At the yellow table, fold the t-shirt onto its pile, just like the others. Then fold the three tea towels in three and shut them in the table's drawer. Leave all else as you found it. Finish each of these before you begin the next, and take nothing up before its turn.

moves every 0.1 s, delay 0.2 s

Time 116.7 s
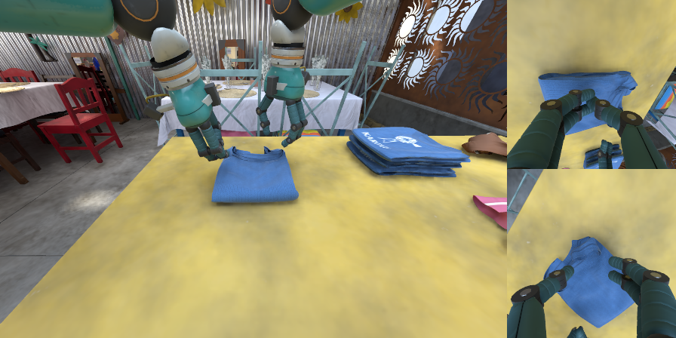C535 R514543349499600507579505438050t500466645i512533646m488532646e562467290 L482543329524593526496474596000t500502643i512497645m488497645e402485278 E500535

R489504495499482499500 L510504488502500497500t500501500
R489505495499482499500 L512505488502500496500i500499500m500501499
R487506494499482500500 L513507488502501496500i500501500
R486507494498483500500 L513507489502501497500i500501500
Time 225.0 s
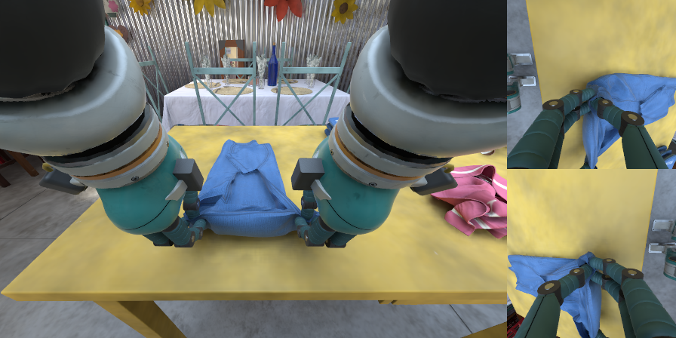C535 R520551291500592540500540408000t500493646i512506646m488505647e584465286 L477550291500592540500460592000t500506646i512497647m488493648e408474283 E500535

L499504497
R500501499501500500500
R500500500 L500500500
hold
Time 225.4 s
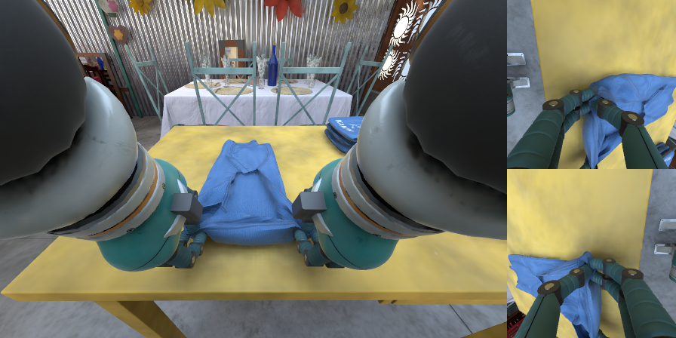C535 R520553289500590544500544410000t500493646i512506646m488505647e583468286 L477552289500590543500457590000t500506646i512497647m488493648e409477283 E500535

hold
hold
R501500501
hold
hold
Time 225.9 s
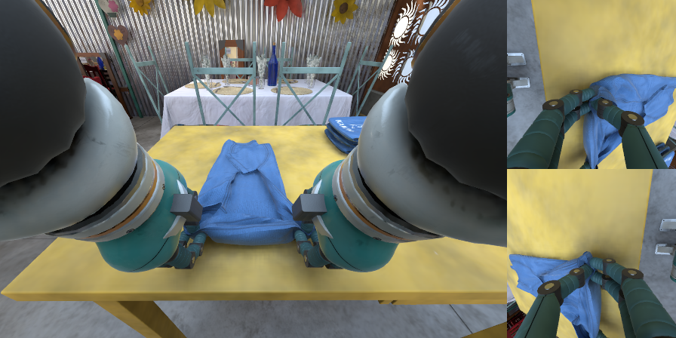C535 R520554289500590544500544410000t500493646i512506646m488505647e583468286 L477552289500590543500457590000t500506646i512497647m488493648e409477283 E500535

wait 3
R500501500498500500500t500524486i500484491m500482490e499495500 L500501500499500500500t500476486i500517490m500521489
R500502499496500500500t500511493i500495496m500494495 L500502499497500500500t500490493i500505495m500509494
R500502498493500500500t500495498i500507499m500507498 L500502497494500500500t500506498i500491499m500495498
R500503496491500500500t500489500i500511501m500512500 L500503496491500500500t500512500i500487500m500490499
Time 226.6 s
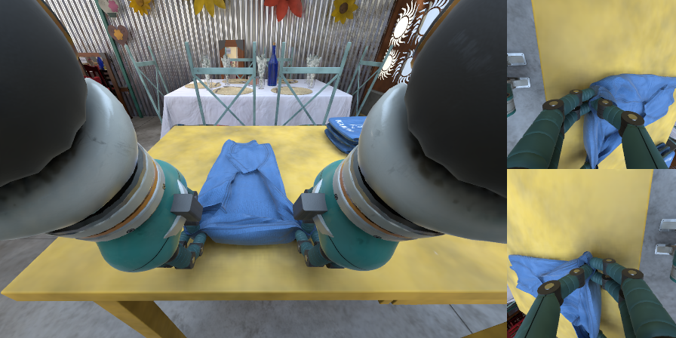C535 R520554289500591543500543409000t500493646i512506646m488505647e583467286 L477553289500591542500458591000t500506646i512496647m488493648e408477283 E500535

R500503495489500500500t500487501i500512502m500512501 L499504495489500500500t500514501i500486501m500488500
R500504493487500500500t500492501i500507501m500508501 L499505493487500500500t500509501i500492501m500492500
R500504491487500500500t500498500i500502500m500503500 L500504491486500500500t500503500m500497500
R500504489487500500500 L501504490486500500500e500496501
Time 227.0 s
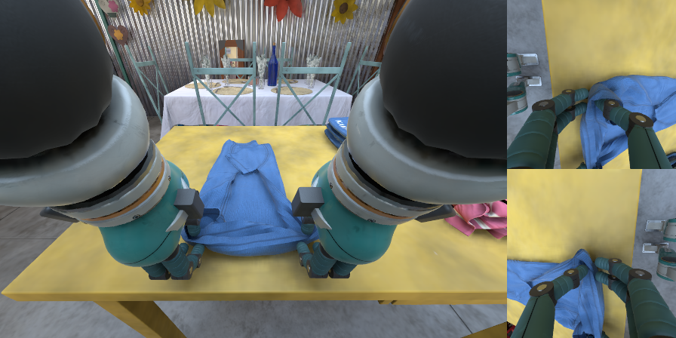C535 R520556286500596526500526404019t500481646i512517647m488517647e585465286 L476555286500596527500473596019t500519645i512483646m488483646e407476282 E500535

R500504488487500500500m500499500 L501504488487500500500t500499500i500501500
R500503488487500500500 L500503487488500500500
R500503486489500500500e500499499 L500502486489500500500
R500503484491500500500 L500502484491500500500
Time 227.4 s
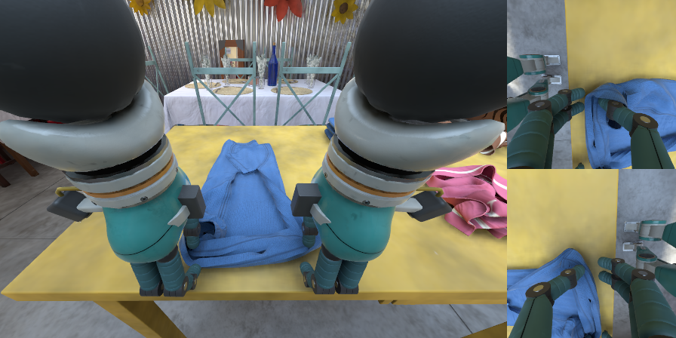C535 R520557281500600509500509400018t500482645i512517647m488517647e586465285 L477556281500600509500491600019t500519645i512483647m488482646e406475282 E500535

R500502485491500500500 L500502484491500500500
R500501486490500500500 L499502486490500500500
R501495493493500500500 L497496493493500500500
R503489499 L495490498
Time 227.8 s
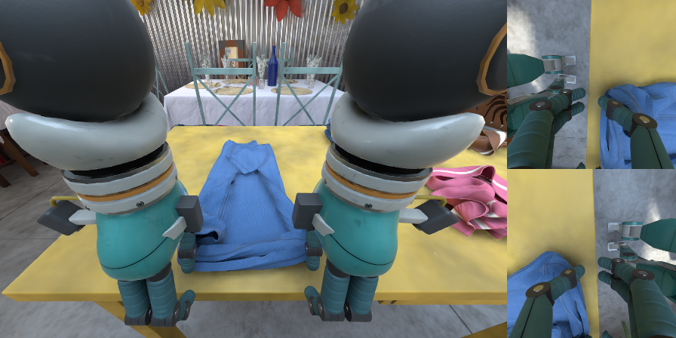C535 R520558274500600493499493400018t500482645i512517647m488517647e586466285 L477557274500600493500507600018t500518645i512483647m488482646e406476282 E500535

R504485502 L495486501
R504484501 L496485502
R504484502 L496485502
R504484503 L496485503
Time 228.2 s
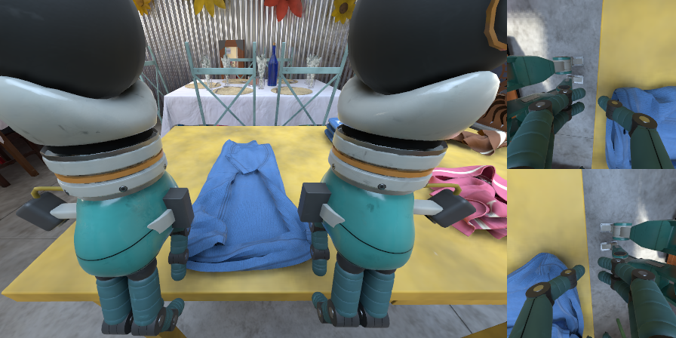C535 R522553273500600490499490400018t500482645i512517647m488517647e589463284 L475552273500600490500510600018t500518645i512483647m488482646e403473281 E500535

R505484503501499500500 L496484503
R505484503 L496484503501500500500
R506484503e506485496 L496485504
R506485504501500500500 L495486506501500500500
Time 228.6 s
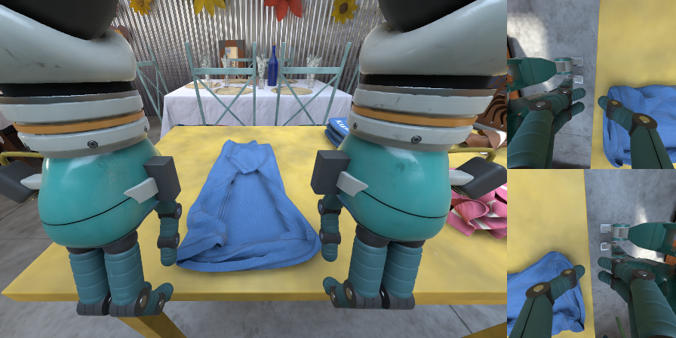C535 R524547275500600491500491400018t500482645i512517647m488517647e592458282 L473546274500600491500509600018t500518645i512483647m488482646e401468280 E500535

R506486507 L494487508501500501500
R506487510502500500500 L495488510502500501500
R506489512502500500500 L495489512502500500500e496488497
R506490512502500500500 L495490512502500500500
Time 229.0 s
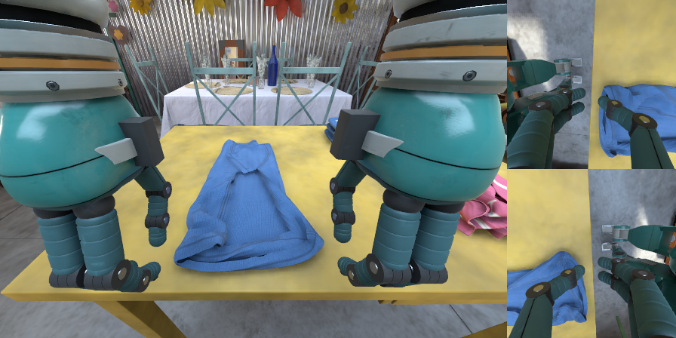C535 R526539278500600493500493400018t500482645i512517647m488517647e595452280 L471539278500600493500507600018t500518645i512483647m488482646e399464279 E500535

R505491513502500500500 L495491513502500500500
R505492514 L495492514
R504493515501500500500 L495493515501500500500
R504493516502500500500 L495494515502500500500
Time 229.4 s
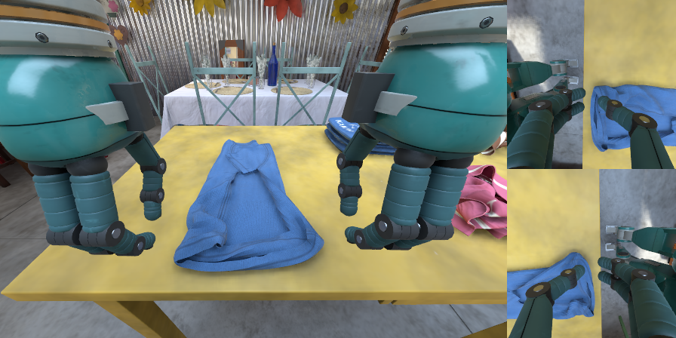C535 R528536282500600495500495400018t500482645i512517647m488517647e598449278 L469536283500600495500505600018t500518645i512483647m488482646e397460278 E500535

R504494516 L496495515
R504495516502500500500 L496495516501500500500
R504496515 L496496516502500500500
R504497515502500500500 L496497515
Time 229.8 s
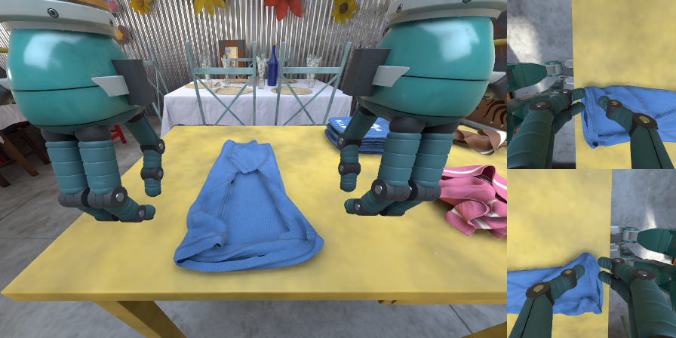C535 R530533289500600497500497400018t500482645i512517647m488517647e599448277 L467533289500600497501503600018t500518645i512483647m488482646e395458277 E500535

R504498514 L497497514
R503498512 L497498511501500500500
R502499508 L498499508
R501500505 L499499506
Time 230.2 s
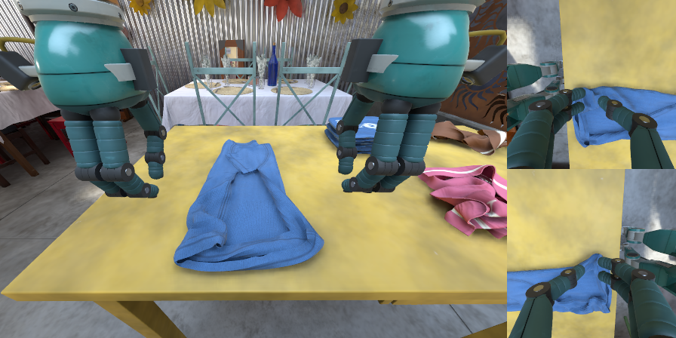C535 R532531296500600499500499400018t500482645i512517647m488517647e600448277 L465531296500600499501501600018t500518645i512483647m488482646e395458276 E500535

R501500503
L500500501
R500500500
hold
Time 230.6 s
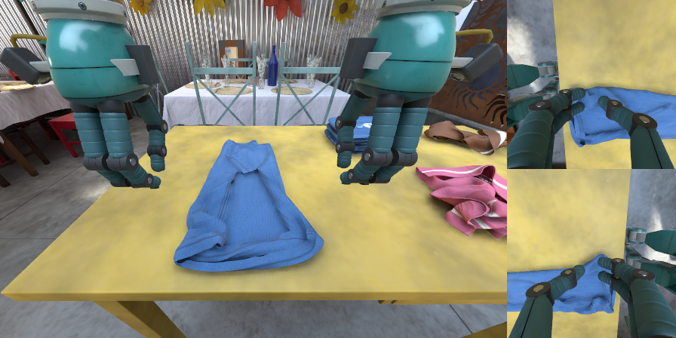C535 R532531298500600499500499400018t500482645i512517647m488517647e600448277 L465531298500600500501500600018t500518645i512483647m488482646e395458276 E500535

R500500500501500500500
R500500500
R499501500500499500500t500492500i500508500m500509500 L501500502t500495500i500505500m500505500
R499502501500496500500t500486500i500514500m500514500 L503501507501500499500
R498504502500491500500 L507502513502500499500t500495500i500505500m500505500
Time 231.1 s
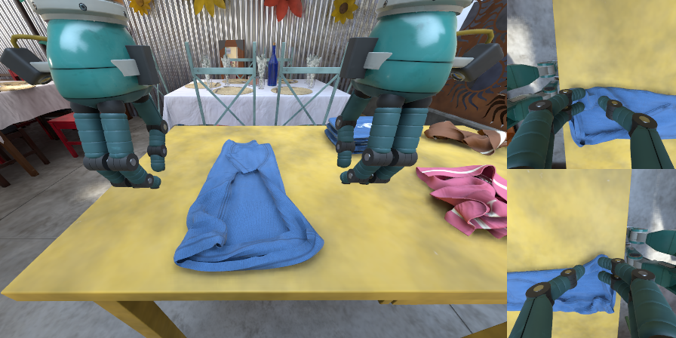C535 R532531298500600500501500400021t500480645i512519647m488518647e600448277 L465531298500600500500500600016t500517645i512484647m488483647e395458277 E500535

R496506503500487500500e494501504 L510502519503500499500t500495500i500505500m500505500
R495507503500485500500 L512503523503500498500t500495500i500505500m500505500
R495508503501483500500 L512504525504500498500t500495500i500505500m500505500
R495508503501482500500 L512505525504500498500t500495500i500505500m500505500e512502507
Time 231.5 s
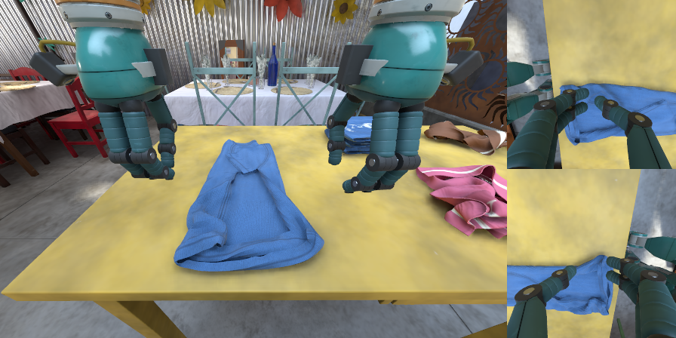C535 R531534299500600500518500402045t500468645i512531647m488530647e598449278 L469532306502600503501497600003t500510645i512491647m488490647e399459279 E500535

R495508503500482500500 L513505524504500497500t500498500i500502500m500503500
R495509502500482500500 L513505523504500498500t500494497i500505498m500505498
R495509502500482500500 L512506522504500498500t500486493i500512495m500511495
R494509503501482500500 L512506521504500498500t500479487i500518491m500517491
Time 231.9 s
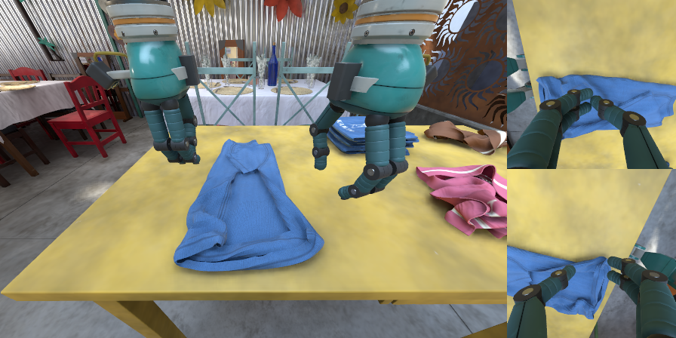C535 R529537300500600500544500410046t500468645i512531647m488531647e596452280 L474534317505599509500491600000t500506645i512495646m488494646e405461282 E500535

R494509503501483500500 L512506520504499497500t500485492i500512494m500512494
R494510502500483500500 L512507520504500497500t500492496i500506497m500506497
R494510502500482500500 L511508519504500498500t500499500i500501500m500500501
R494510502500482500500 L511508518504500498500t500502501i500499501m500498501
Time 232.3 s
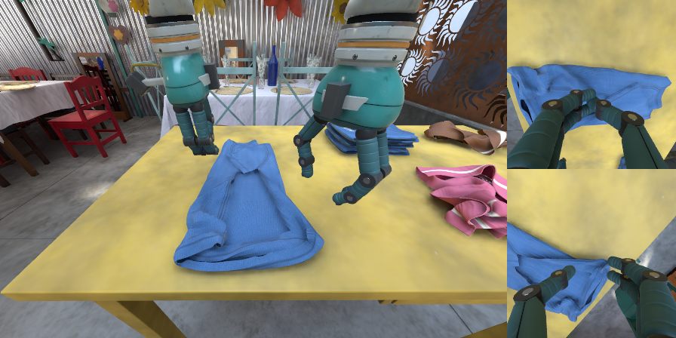C535 R526541301500600500566500425046t500468645i512531647m488531647e593455282 L480537326509599514500486599000t500502643i512498645m488497645e409464284 E500535

R494509501501483500500 L510508517503500498500t500501500
R494509501501483500500e492503503 L510508516503500498500
R494510501500482500500 L511509516503500498500i500501499
R493510502500482500500 L511510516503500498500m500501500
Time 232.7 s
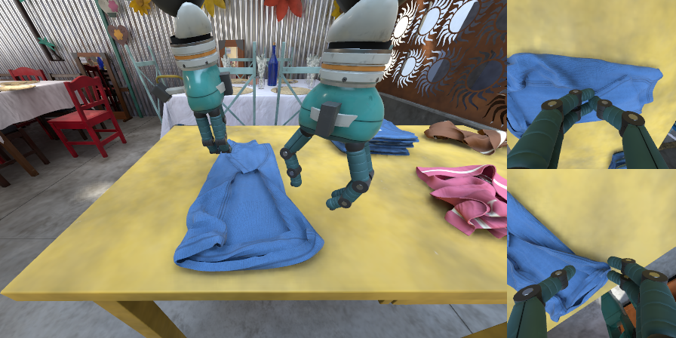C535 R524545302500600500582500443046t500468645i512531647m488531647e590458283 L484540333511598518499482598000t500504644i512496647m488495646e414468286 E500535

R493512501500482500500 L510512515503500498500t500499500
R493511501501482500500 L510511514503500498500
R493510501501483500500 L509511513503500498500
R492510501500483500500 L509512513503500498500
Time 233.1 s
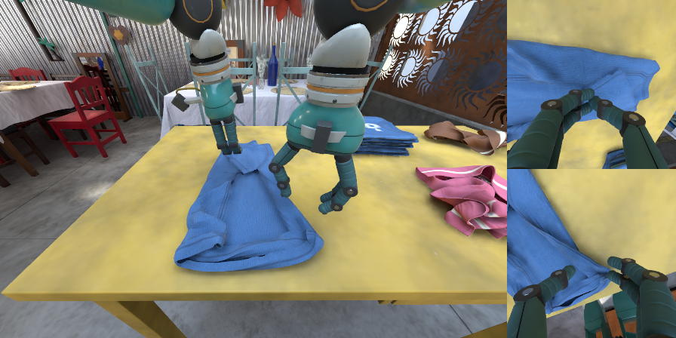C535 R521551302500600500596500470046t500468645i512531647m488531647e586461285 L489545340514596522499478597000t500504644i512496646m488496646e420472287 E500535

R492510501500483500500 L509512511503500498500
R494509500500486500500 L507510509503500499500
R496507500500490500500 L505508507502500499500
R498504500500494500500 L503505504m500501499
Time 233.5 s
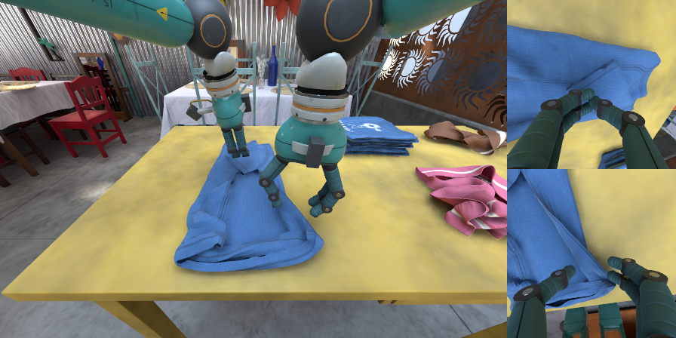C535 R518555303500600500600500494046t500468645i512531647m488531647e583464286 L493550345517595526498474596000t500504644i512496646m488496646e424476288 E500535

hold
hold
hold
hold
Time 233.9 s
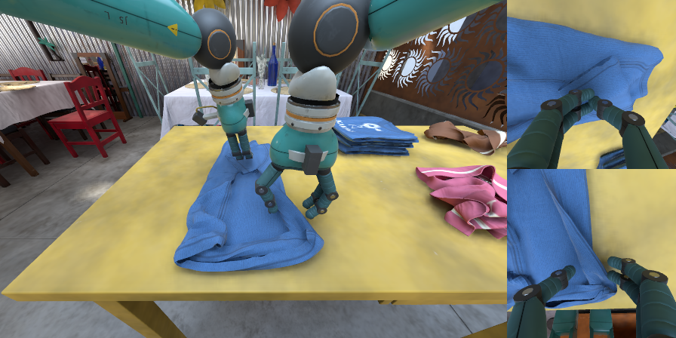C535 R517556303500600500600500500046t500468645i512531647m488531647e582465287 L493552346517595527498473596000t500504644i512496646m488496646e425477288 E500535

L500502500t500498500i500502500
L500504500
L500507500i500502499
L500510500i500502499
L500511500t500499500m500501500
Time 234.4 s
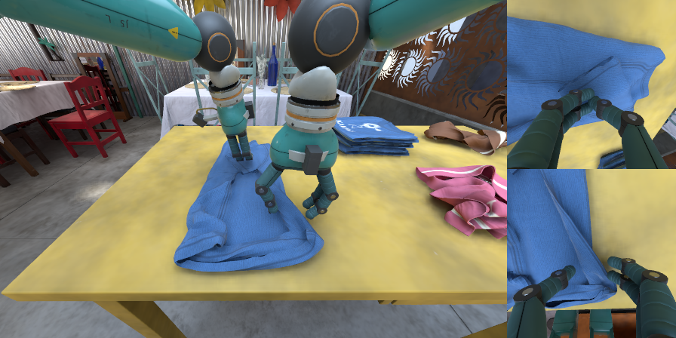C535 R517556303500600500600500500046t500468645i512531647m488531647e582465287 L493554346517595527498473596000t500504645i512496647m488495646e426478288 E500535

L500510500
L500508500t500495497i500505497m500505498
L500506499t500486492i500513494m500512494
Lt500478486i500519490m500519490
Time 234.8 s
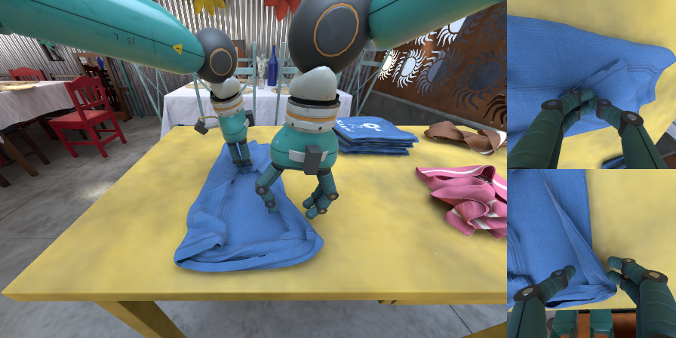C535 R517556303500600500600500500046t500468645i512531647m488531647e582465287 L493558346517595527498473596000t500503644i512497646m488496646e426481288 E500535

hold
L500501501
hold
hold
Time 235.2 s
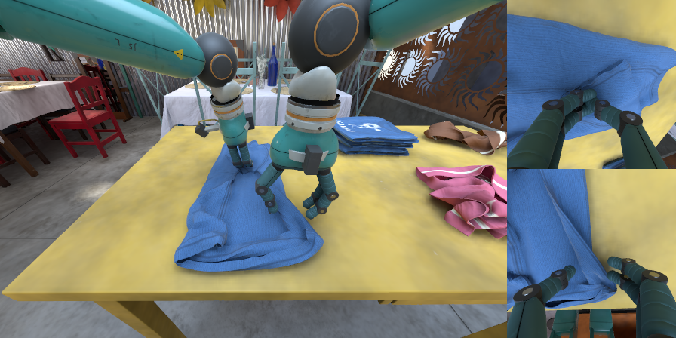C535 R517556303500600500600500500046t500468645i512531647m488531647e582465287 L493558346517595527498473596000t500501643i512499645m488499645e426481288 E500535

L500502500m500515492
L500504500
hold
hold
R500501499 L500503502
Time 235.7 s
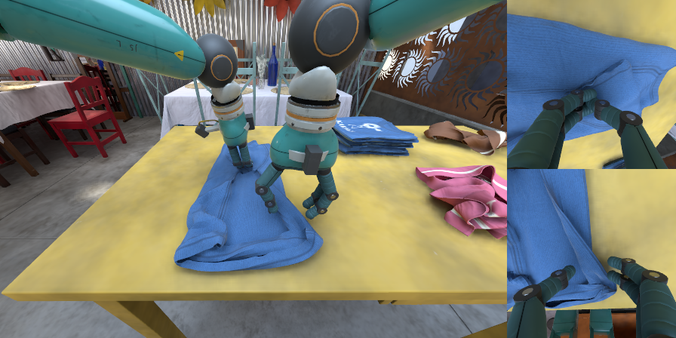C535 R517556303500600500600500500046t500468645i512531647m488531647e582465287 L494559346517595527498473596000t500501643i512500645m488499645e427481288 E500535

R500502497 L500503504501500500500
R500504494 L500503506
R501505491 L499503507
R501504490 L499503508501500500500
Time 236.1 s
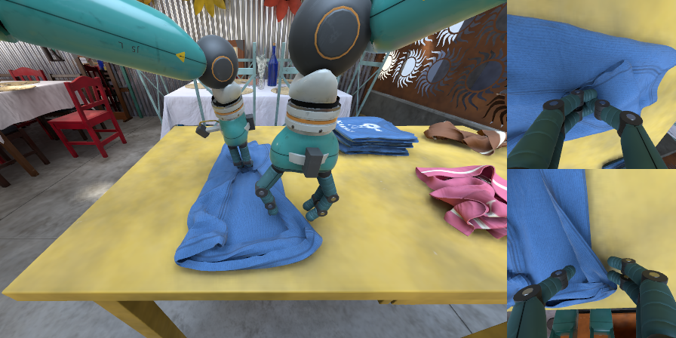C535 R517557301500600500600500500046t500468645i512531647m488531647e582466287 L494559348517594528498472596000t500501643i512500645m488499645e427482288 E500535

R501503489 L499503509
R501502488 L500503509501500500500
R501501489e502497500 L500503508502500500500
R501501489e501496500 L500503508502500500500
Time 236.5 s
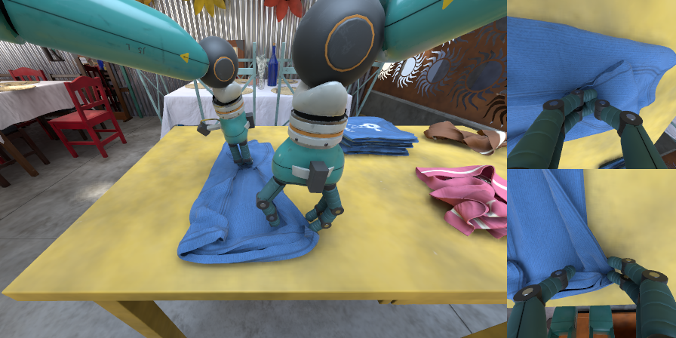C535 R518558296500600500600500500046t500468645i512531647m488531647e583466286 L494559351517594529498471596000t500501643i512500645m488499645e429482288 E500535

R501500488 L499503508502499500500
R501500488 L499503508
R501501488 L499503507501500500500
R501501489 L500503507502500500500
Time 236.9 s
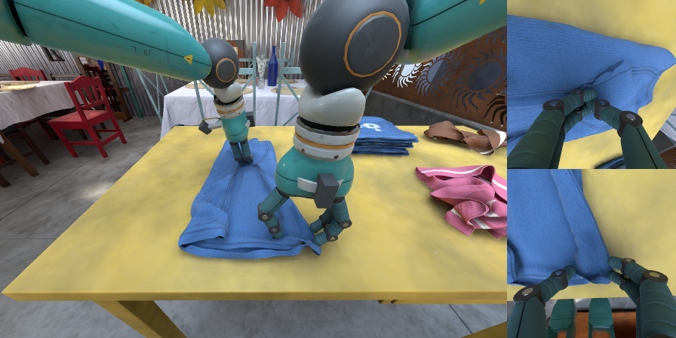C535 R518559291500600500600500500046t500468645i512531647m488531647e584465286 L494559354517593532497468595000t500500643i512500645m488499645e431482288 E500535

R500501489 L500503507
R500501488 L500503506501500500500
R501501488 L499503506501500500500
R501500489 L499503506
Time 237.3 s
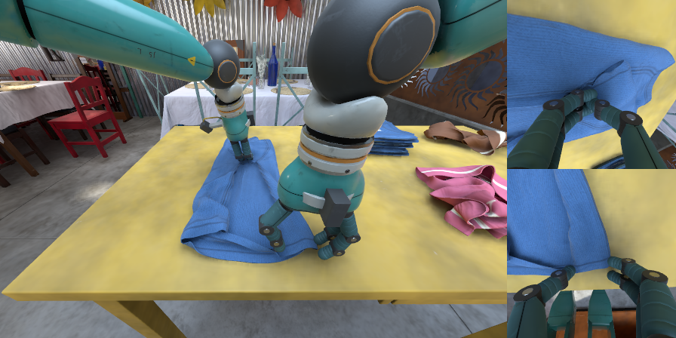C535 R518559285500600500600500500046t500468645i512531647m488531647e584466286 L494559357517593534497466594000t500500643i512500645m488499645e432483288 E500535

R500500490 L499503505501500500500
R500501492 L500503504
R500501494 L500503503501500500500
hold
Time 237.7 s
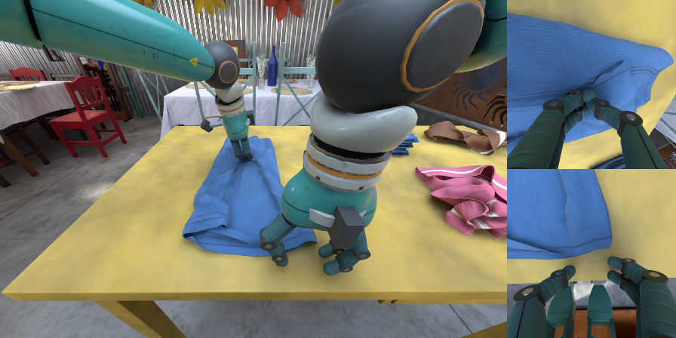C535 R518559281500600500600500500046t500468645i512531647m488531647e584466286 L493559358517592535497465594000t500500643i512500645m488499645e433483288 E500535

hold
hold
hold
hold
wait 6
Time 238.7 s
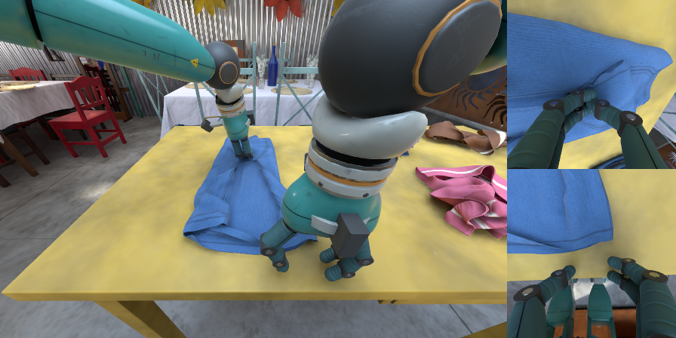C535 R518559280500600500600500500046t500468645i512531647m488531647e584467286 L494559359517592536497464593000t500500643i512500645m488499645e433483288 E500535

hold
R500495500
R499488500
R497480502
R495476504
R489481510
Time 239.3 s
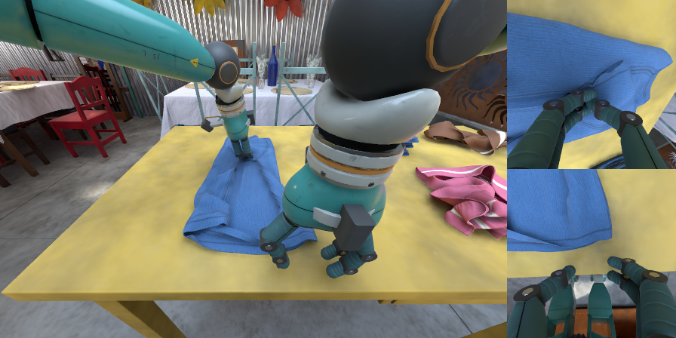C535 R518554281500600500600500500046t500468645i512531647m488531647e585463286 L493559359516592536497464593000t500500643i512500645m488499645e433483288 E500535

R483489516
R481496522e482496506
R481499526
R481500527
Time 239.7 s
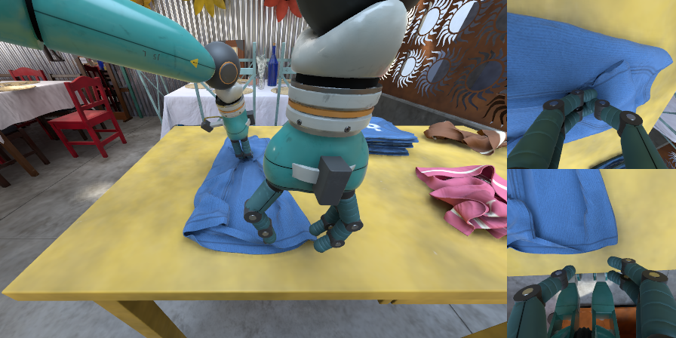C535 R511548288500600500600500500046t500468645i512531647m488531647e580460287 L494558359517592536497464593000t500500643i512500644m488499645e433483288 E500535

R481501527
R482502528
R483502527
R484501526
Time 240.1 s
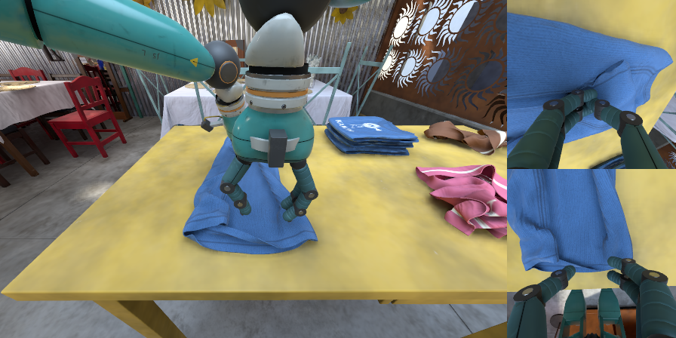C535 R503549299500600499600500500046t500468645i512531647m488531647e571462289 L494558359516592536497464593000t500500643i512500644m488499645e433483288 E500535

R485501524
R489501519
R492501513
R496501507
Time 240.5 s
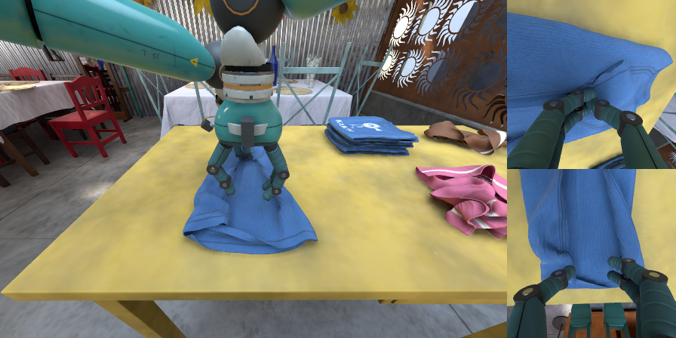C535 R497549309500600499600500500046t500468645i512531647m488531647e564464290 L494558359516592536497464593000t500500643i512500644m488499645e433483288 E500535

hold
R500500501
hold
hold
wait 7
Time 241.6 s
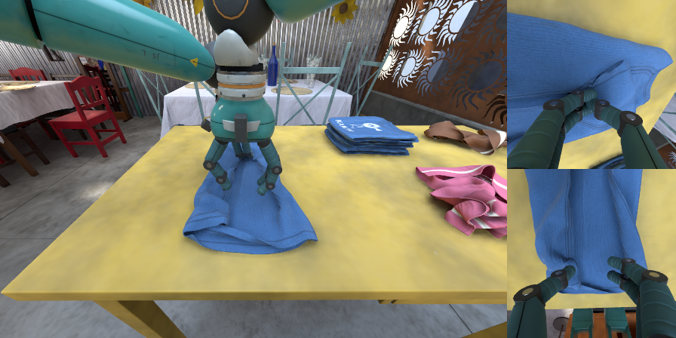C535 R496549310500600500600500500046t500468645i512531647m488531647e563465290 L494558359517592536497464593000t500500643i512500644m488499645e433483288 E500535

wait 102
R498500501502500501500
R496500503505500501500
R493501504509500501500
R491502505511500501500
R490503506512500501500
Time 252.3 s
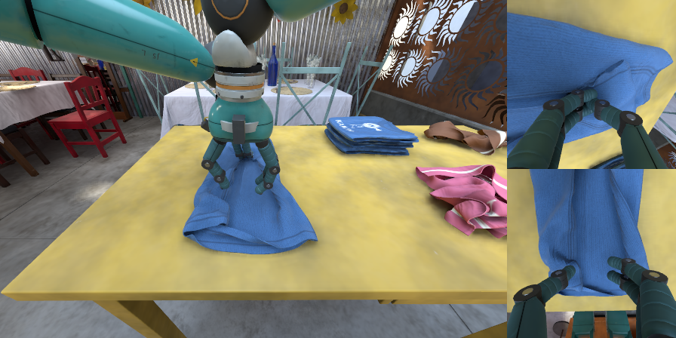C535 R494549312499600507600501500046t500468645i512531647m488531647e562464290 L494558359516592536497464593000t500500643i512500644m488499645e433483288 E500535

R490503508513500501500
R490505508514500501500
R491506507514500501500
R492509508511500501500
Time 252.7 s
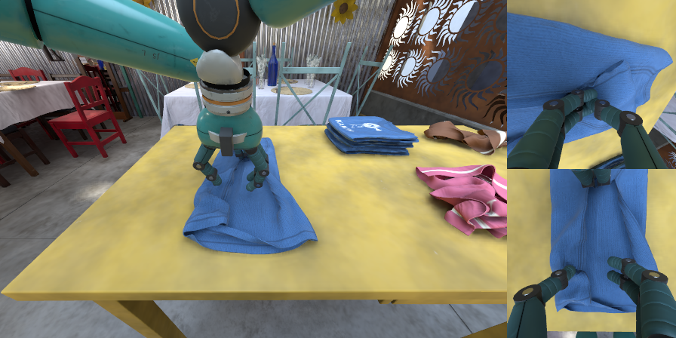C535 R490550315498596527600502500046t500468645i512531647m488531647e559463290 L494558359517592536497464593000t500500643i512500644m488499645e433483288 E500535

R492512508508500501500
R494513507505501500500
R496509505504500500500
R499504503502500500500
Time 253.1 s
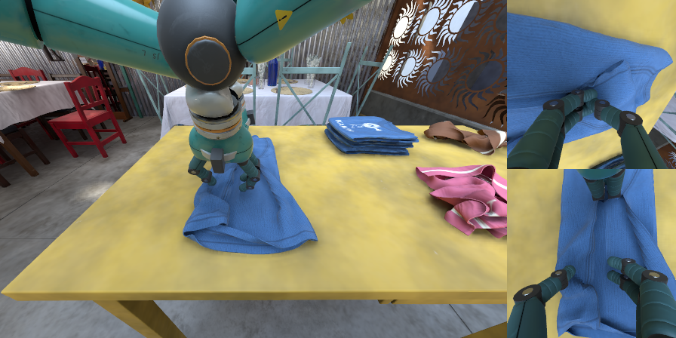C535 R487555318497592539600503500046t500468645i512531647m488531647e554466290 L494558359517592536497464593000t500500643i512500644m488499645e433483288 E500535

R500502500
hold
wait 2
R500501498499500500500
R500501495498500500500
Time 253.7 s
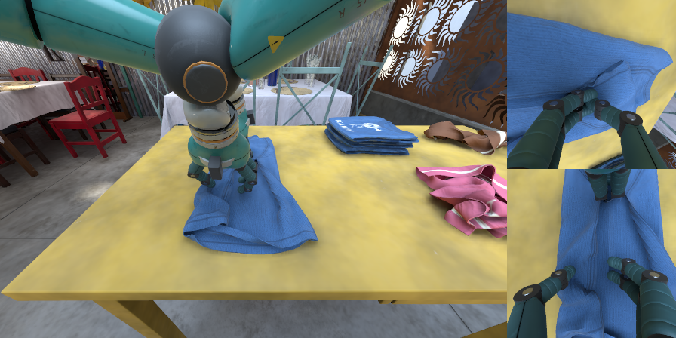C535 R486556319497591541600503500046t500468645i512531647m488531647e554467290 L494558359517592536497464593000t500500643i512500644m488499645e433483288 E500535

R500501491497500499500
R499501489496500499500e496497499
R498502487496500499500
R499502486496500499500
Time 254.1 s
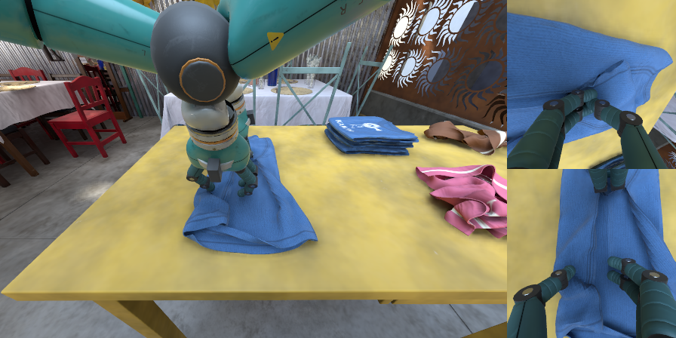C535 R486557315498593536600502500046t500468645i512531647m488531647e553467290 L493559359516592536497464593000t500500643i512500645m488499645e433483288 E500535

R500502485495500499500
R499501486495500499500
R499501486495500499500
R500502486495500499500
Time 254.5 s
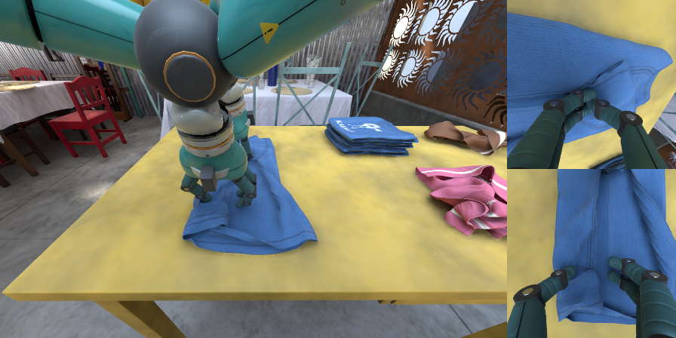C535 R486557308499595530600501500046t500468645i512531647m488531647e552467290 L494559359517592536497464593000t500500643i512500645m488499645e433483288 E500535

R500502486495500499500
R500501485495500500500
R500501486496500500500
R500501486496500500500
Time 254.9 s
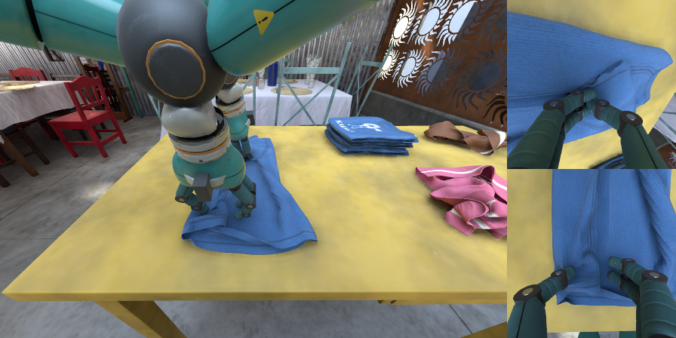C535 R486558302500597523600500500046t500468645i512531647m488531647e552467290 L494559359517592536497464593000t500500643i512500645m488499645e433483288 E500535

R500501486495500500500
R500501486495500500500
R500501486496500500500
R500501486496500500500
